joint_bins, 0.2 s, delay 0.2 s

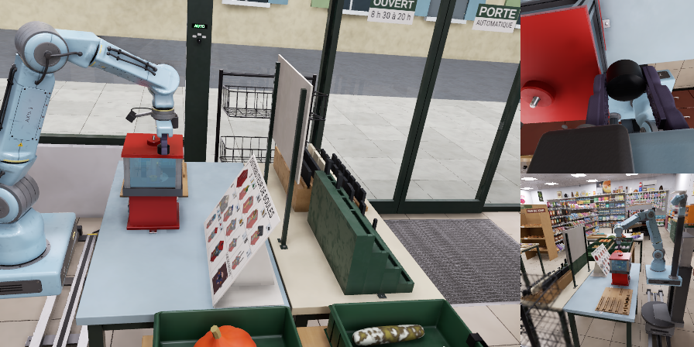R joints 15 13 39 106 -30 76 4, 459 129 1108, 1 0 -100, 4 -100 0, 35. Torso joints 504. Base. Camera 422 -1161 1625, 23 88 -42, 97 -22 9

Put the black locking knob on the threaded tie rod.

113 131 136 114 118 145 115 0 128 128 128 128
